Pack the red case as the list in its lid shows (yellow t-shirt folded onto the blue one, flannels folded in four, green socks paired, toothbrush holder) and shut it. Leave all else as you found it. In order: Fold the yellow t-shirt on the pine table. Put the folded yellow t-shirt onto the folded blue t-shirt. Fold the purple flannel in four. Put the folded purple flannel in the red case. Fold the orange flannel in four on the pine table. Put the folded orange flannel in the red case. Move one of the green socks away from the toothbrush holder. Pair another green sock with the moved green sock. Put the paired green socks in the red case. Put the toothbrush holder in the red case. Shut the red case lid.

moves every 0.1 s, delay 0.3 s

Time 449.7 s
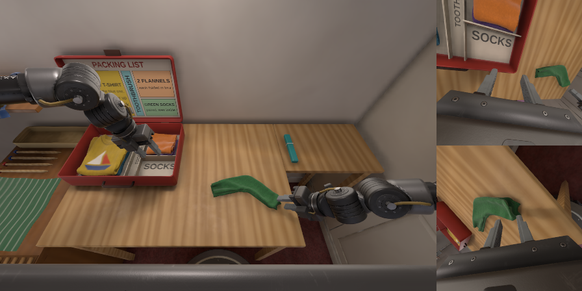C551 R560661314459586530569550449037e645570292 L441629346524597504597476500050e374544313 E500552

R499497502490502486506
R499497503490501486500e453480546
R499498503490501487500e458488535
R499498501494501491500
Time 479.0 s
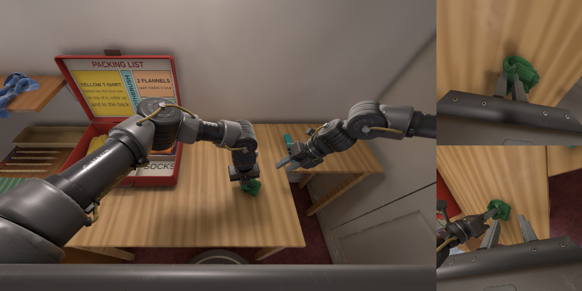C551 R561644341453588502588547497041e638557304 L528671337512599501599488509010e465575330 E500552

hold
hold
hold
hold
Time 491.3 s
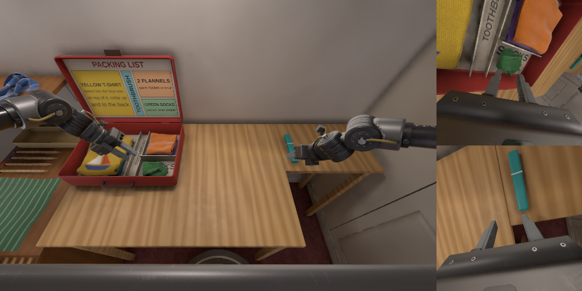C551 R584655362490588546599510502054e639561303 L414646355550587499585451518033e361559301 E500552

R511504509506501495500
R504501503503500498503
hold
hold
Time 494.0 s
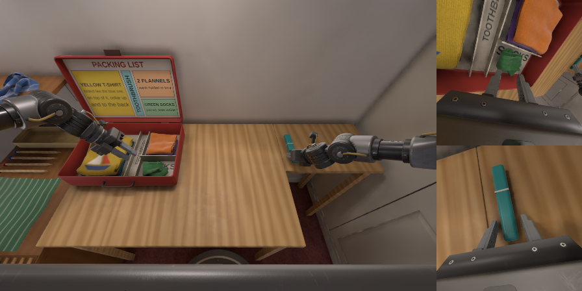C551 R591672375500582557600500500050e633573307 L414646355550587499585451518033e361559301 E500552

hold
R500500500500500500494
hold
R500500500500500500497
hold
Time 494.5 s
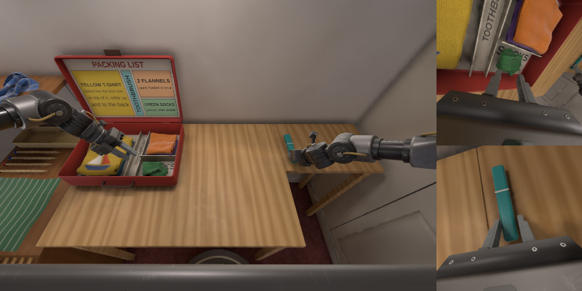C551 R591671375500582557600500500030e633573307 L414646355550587499585451518033e361559301 E500552

R500500499500500500490
R500500499500500500490
hold
hold
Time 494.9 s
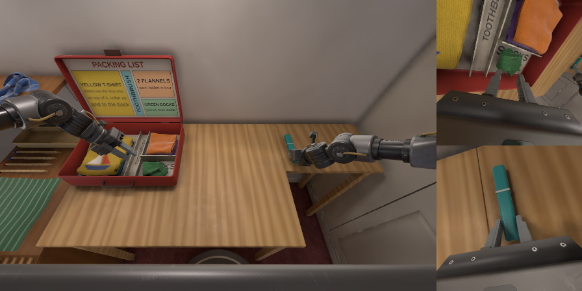C551 R591671375500582557600500500029e633573307 L414646355550587499585451518033e361559301 E500552

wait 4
R500491500500499500500 L501492500502503501504
R500482500500498500500e505486499 L503484500503507501508e501487501
R500477499500498500500 L505479499504508502500
R500478498500498500500 L506481498504508502504
R499480498501498500500 L507482498505508502500
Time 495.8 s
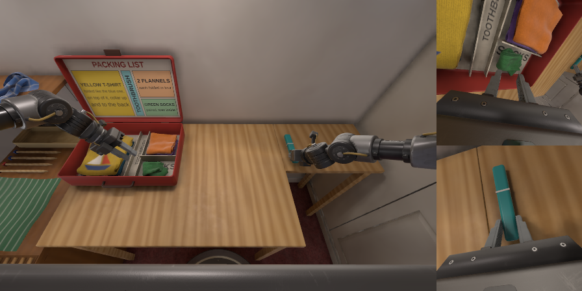C551 R591669374500582557600500501029e634571306 L414644355549587499586451514037e361557300 E500552

R498483498500497500500 L508484499505508501505
R496485497500492500500 L510486498504508501500
R494487496500487500500 L510487498504508502500
R490488494500485500500 L512488498505511502500
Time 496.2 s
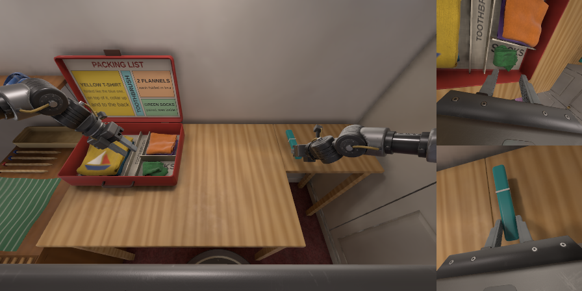C551 R591661374498582557600500504029e637566305 L417636354547588499588453501050e361552300 E500552

R486488492500485500500 L515489497506514501500
R482489490500485500500 L517490497507515501500
R478489490500484501500 L519491497507515501503
R474489489500484501500e501491501 L521491497507515501500
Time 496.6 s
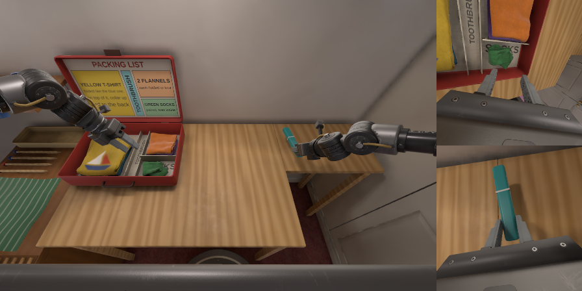C551 R587655372488582556598500522029e640562302 L421630354545589499588456485050e362549302 E500552

R473490488500485500500 L524491496507515501500
R471491487500485500500 L526492496507515501500
R470492487500484500500 L526493496508515502500e513491512
R470493488500484500500 L527494496508515502500e512490512
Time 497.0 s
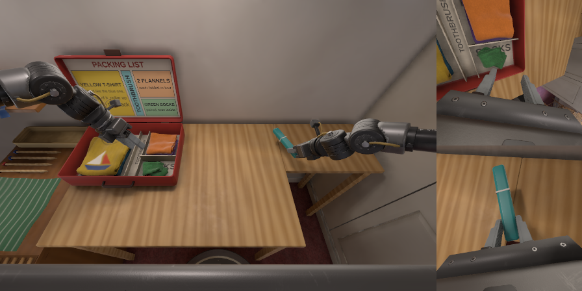C551 R578650367475582552590500543029e640559302 L430627352543590498583460462053e365546305 E500552

R470493487500485500500 L527494496507515501500
R470494487500485500500 L526497496507515501500
R471494488500485500500 L524497496507515501500
R471496489500485501500 L523499495506515501500
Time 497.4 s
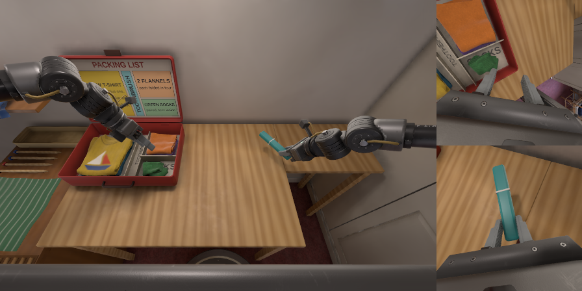C551 R565647362465582545578500562029e637558305 L441624350540592499573468440053e370543310 E500552

R472496490500485501500 L522500496506514501500
R471496490500485500500 L522501496505513501500
R470495490500486500500e484494516 L522501496505513501500
R470496490500486500500 L522502496505514500500
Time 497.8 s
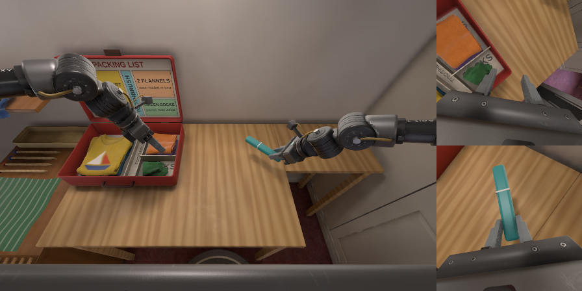C551 R553645357455582536563500578029e634558309 L451623349539592499559475423053e376542315 E500552

R469496490500486500500 L522503496506514500500
R468497490500486500500 L522503495506514501500
R468497490500485500500 L523504495505514501500
R467497490500485501500 L522505495505513501500
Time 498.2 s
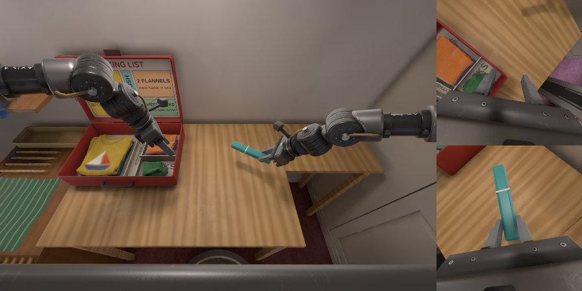C551 R541644353449582526546500589029e627556316 L460624347537593499542482411053e383542320 E500552

R466497490500486501500 L522506496505513501500e518499511
R465498489500486500500 L522507495506514501500e520499511
R465498490500486500500 L521507496506514501500e519499510
R464498490500486500500 L521509495505513500500
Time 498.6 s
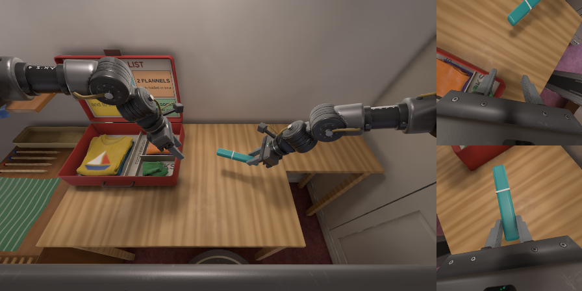C551 R527642348444582515526500597029e617556322 L469626345536593499524490404053e391542325 E500552

R467499491500487500500 L520509496505512500500
R479499494500491500500 L512506496503508501500
L505501498
hold
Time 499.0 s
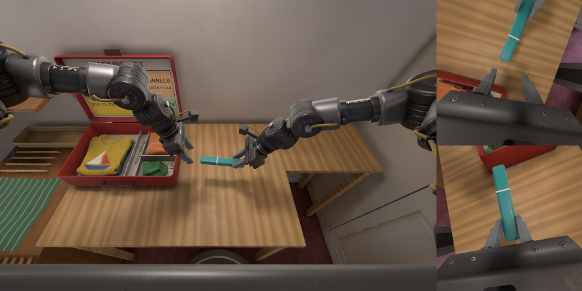C551 R512642344443582503506500600029e605555329 L479629344535594500505498400053e399542329 E500552

hold
R500500500
hold
L499500500
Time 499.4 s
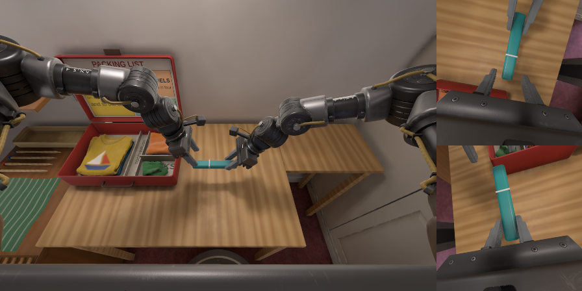C551 R509641343443582500500500600029e603555330 L481630343534594500500500400053e401542330 E500552

L499500500
hold
hold
L504510500
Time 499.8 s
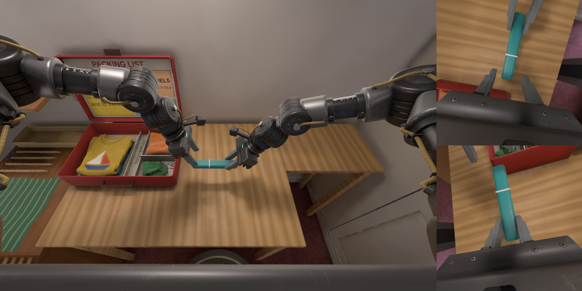C551 R509642343443582500500500600029e603556330 L481630343534594500500500400053e401542330 E500552

L507520500500500500497
L509523500
L508520501
L507516500501500499500
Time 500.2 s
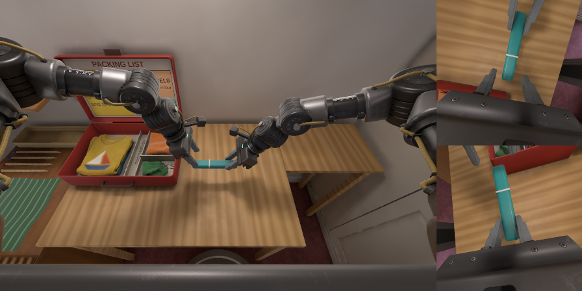C551 R509642343443582500500500600029e603556330 L482634343534594499500499400053e403545331 E500552

L505513499
L504509500
L503505500
L501502500500500500497
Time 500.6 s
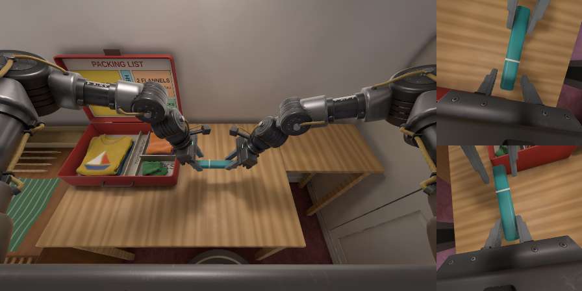C551 R509642343443582500500500600029e603556330 L485641343534594500500500400050e405551332 E500552

hold
L500500500500500500485
hold
hold
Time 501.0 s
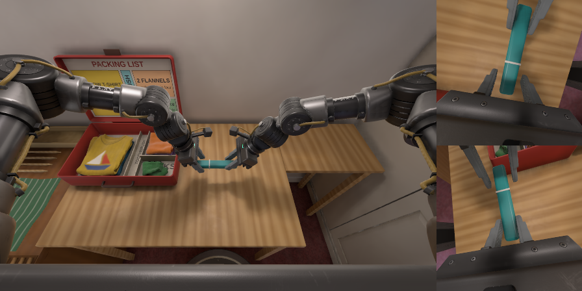C551 R509642343443582500500500600029e603556330 L485642343535594500500500400047e406552332 E500552

hold
L500500500500500500493
hold
L499500500500500500490
L500500500500500500490
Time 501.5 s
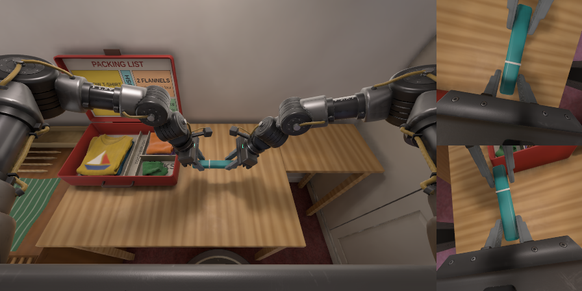C551 R509642343443582500500500600029e603556330 L486643343535594500500500400030e406552332 E500552

L500500500500500500490
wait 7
L500499499
hold
hold
L501500500
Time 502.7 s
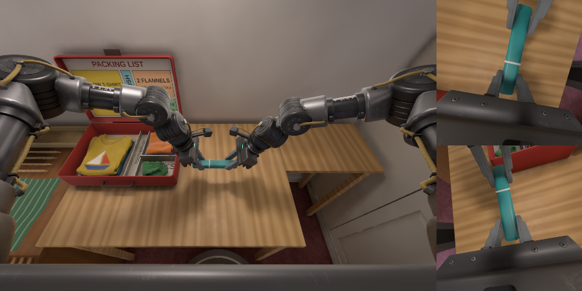C551 R509642343443582500500500600029e603556330 L486643343535594500500500400029e406552332 E500552

hold
R499500500500500500510
hold
R499500500500500500512
hold
R500500499500500500513
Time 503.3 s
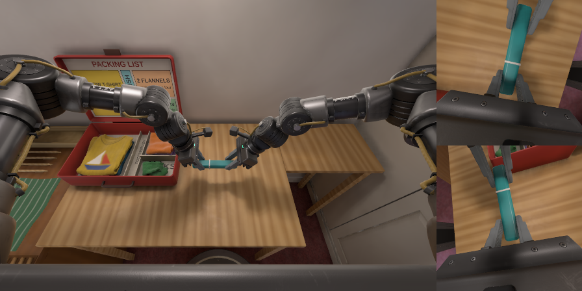C551 R509642343442582500500500600037e603556330 L486642343535594500500500400029e406552332 E500552

hold
hold
hold
R501499500
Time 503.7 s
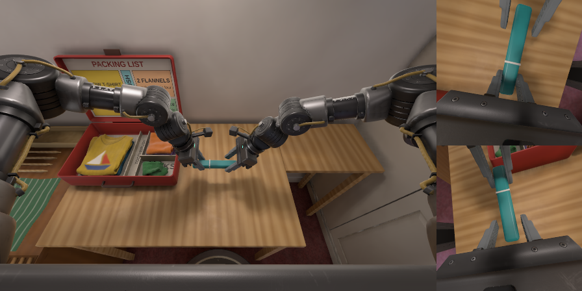C551 R509642343442582500500500600055e603556330 L486643343535594500500500400029e406552332 E500552

R503495500e501493500
R506489500
R510482500
R515477500
R517476500
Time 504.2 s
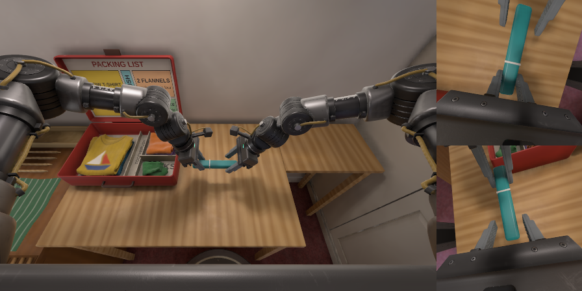C551 R510640343442582500500500600055e604554330 L486643343535594500500500400029e406553332 E500552

R518478500 L499499500500499500500
R519482498 L497499500500494500500
R519486497 L494498501500489500500
R521489496 L489498501500486500500
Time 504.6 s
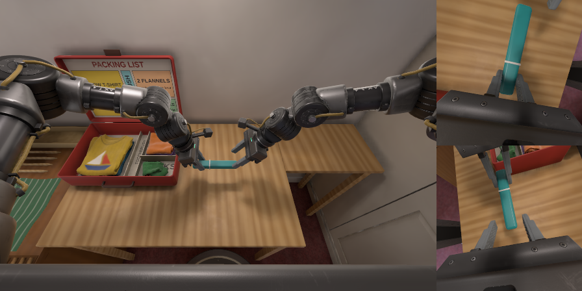C551 R516630343442582501501500600055e611547326 L486643343535594500500500400029e406553333 E500552

R523490495 L484497502500486500500
R525490494 L479496502500486500500
R526491492e521490483 L475495503500486500500
R529493491 L471495503500485500500
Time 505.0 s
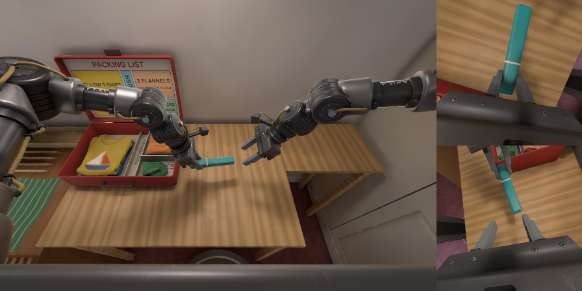C551 R525625342442582501501500600055e619543321 L481642344534594506518500402029e402553331 E500552

R527494491 L469496503500486500500
R518497494 L468496504500486500500
L467495504500486500500e476492486
R500500500 L466496505500485500500
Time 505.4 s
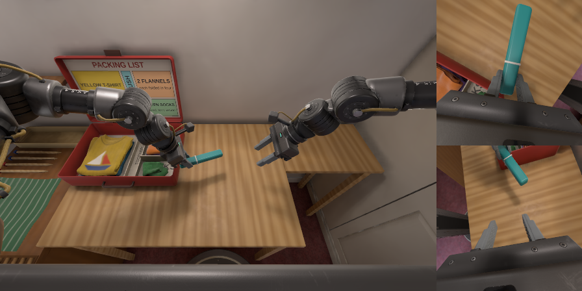C551 R537622338442582501501500600055e629541313 L470640345532594513538500408029e391552326 E500552

L467497505500486500500
L469498504500486501500
L471498504500486501500
L474499505500486500500
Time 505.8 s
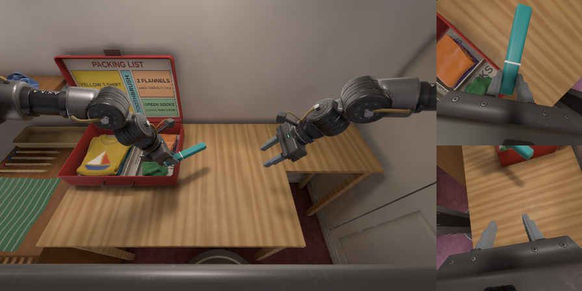C551 R539622338442582500500500600055e630540311 L456639347529594519557500418029e381550320 E500552

L475500505500486500500
L475502506500485500500
L475503506500485500500
L475504505500486500500
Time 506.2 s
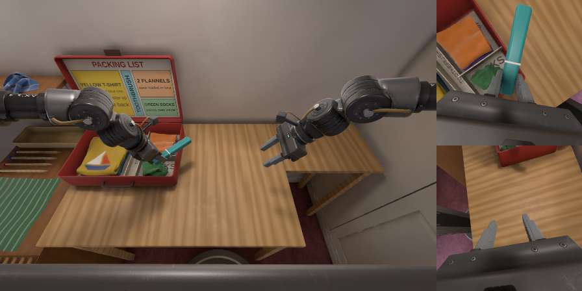C551 R538622338442582500500500600055e630540311 L445638349524594525572500431029e374550314 E500552

L475504505500486501500
L475505506500486501500
L475506507500486500500e492500493
L475507507501486500500
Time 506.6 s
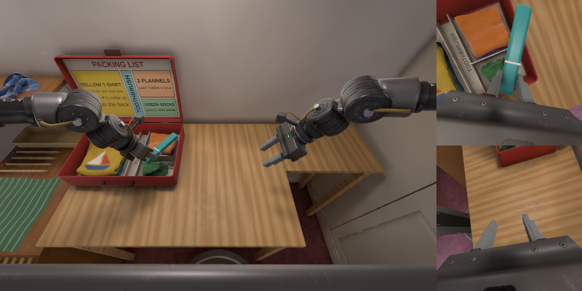C551 R538622338442582500500500600055e630540311 L434640351518594529585500448029e369551310 E500552

L475507507501486500500
L476508507500485500500
L475508508500485500500
L476509508500486500500
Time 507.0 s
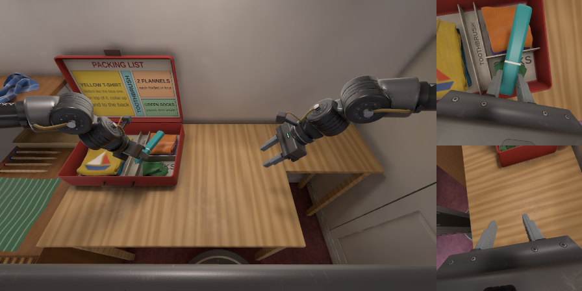C551 R538622338442582500500500600055e630540311 L424643354512594532594500466029e366552306 E500552

L475510508500486500500
L475510508500486500500
L477510507501486500500
L486506505
